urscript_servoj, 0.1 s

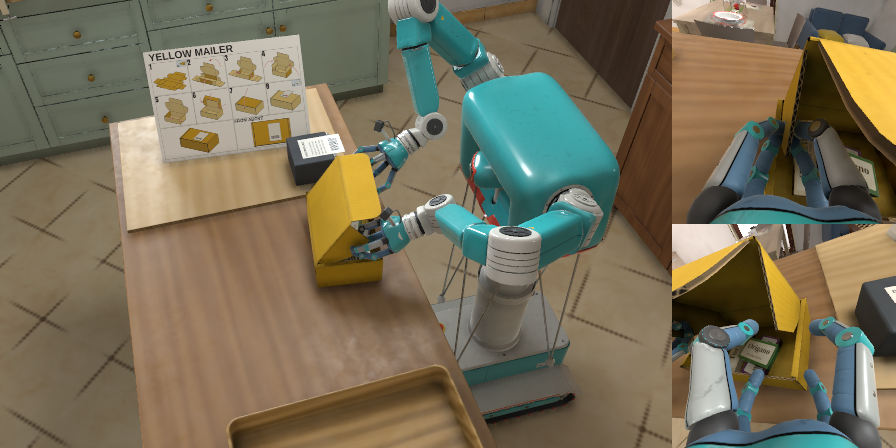R joints 145 36 -122 140 -141 68 118, 441 -63 124, 88 19 -43, -29 -51 -81, 75, tips 0 -44 123, 44 0 123, 0 44 123, -44 0 123. L joints 116 61 -108 136 -153 73 81, 517 155 120, 91 -11 -39, 25 -61 75, 3, tips 0 9 123, 5 0 121, 0 -7 123, -8 0 121. Torso joints 324. Base. Camera 792 1161 1329, -15 -66 -73, -97 24 -2
servoj([2.5347, 0.6233, -2.1310, 2.4405, -2.4632, 1.1867, 2.0625]) # right
rq_move(104) # right
set_thumb([0.000, -0.044, 0.123]) # right
set_index([0.044, 0.000, 0.123]) # right
set_middle([0.000, 0.044, 0.123]) # right
set_ring([-0.044, 0.000, 0.123]) # right
servoj([2.0310, 1.0621, -1.8822, 2.3716, -2.6783, 1.2790, 1.4127]) # left
rq_move(249) # left
set_thumb([0.000, 0.009, 0.123]) # left
set_index([0.005, 0.000, 0.121]) # left
set_middle([0.000, -0.007, 0.123]) # left
set_ring([-0.008, 0.000, 0.121]) # left
set_torso([0.324])
set_base([0.000, 0.000, 0.0000])

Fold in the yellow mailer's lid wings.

servoj([2.5463, 0.6165, -2.1371, 2.4414, -2.4463, 1.1885, 2.0749]) # right
servoj([2.0252, 1.0651, -1.8824, 2.3728, -2.6910, 1.2775, 1.4207]) # left
rq_move(255) # left
set_thumb([0.000, -0.020, 0.099]) # left
set_index([-0.029, -0.001, 0.084]) # left
set_middle([0.001, 0.032, 0.082]) # left
set_ring([0.026, -0.001, 0.088]) # left
set_base([0.000, 0.000, -0.0002])
